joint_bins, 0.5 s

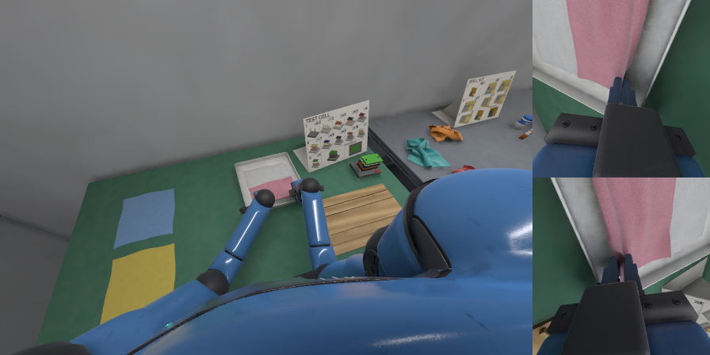R joints 13 -4 106 6 -78 -103, 498 -293 829, 42 0 -91, 91 0 42, 13. L joints -45 17 81 -18 -80 -45, 498 -111 830, 42 0 -91, -91 0 -42, 2. Torso joints 697. Base. Head -17 54. Camera 100 -22 1613, 55 -17 -81, -30 -95 0

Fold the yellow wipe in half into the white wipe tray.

128 127 131 128 126 128 44 128 128 130 128 126 128 44 128 128 128 128 128 128
